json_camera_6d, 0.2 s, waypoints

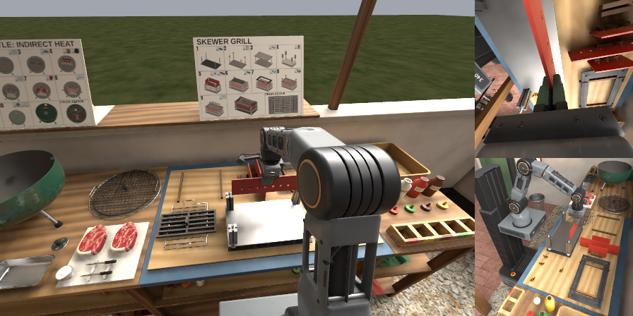R 109 83 701, -1 77 63, -10 -63 77, 3. Base. Camera 718, 0 -77 -63
{"arm": {"position": [0.109, 0.083, 0.701], "rotation": [-0.994, 0.061, -0.086, -0.105, -0.631, 0.768], "gripper": 0.003}, "base": [0.000, 0.000, 0.000]}

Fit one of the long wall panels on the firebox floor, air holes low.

{"arm": {"position": [0.109, 0.089, 0.704], "rotation": [-0.994, 0.061, -0.086, -0.105, -0.632, 0.768], "gripper": 0.000}, "base": [0.000, 0.000, 0.000]}
